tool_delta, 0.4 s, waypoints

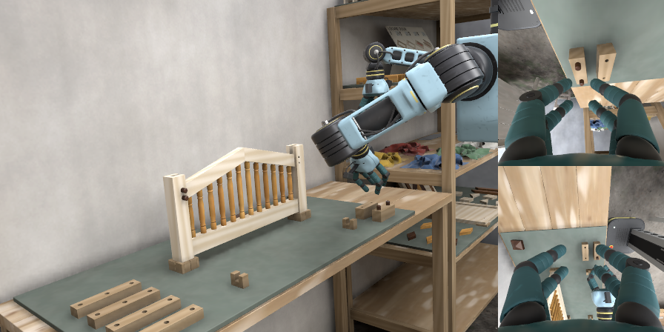R 425 168 1611, 1 100 -1, 69 -2 -72, 40, tips 18 -28 131, 19 28 131, -19 28 131, -19 -28 130. L 363 357 1437, 38 85 35, -62 -4 78, 25, tips 19 21 131, 19 -20 131, -19 -20 131, -19 20 131. Base. Camera 485, -1 18 98, 100 8 0

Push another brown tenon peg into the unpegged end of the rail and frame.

R500500500500500500501t500500500i500500500m500500500r500500500 L502495557501493492501i500500500m500500500r500499500 B500500500
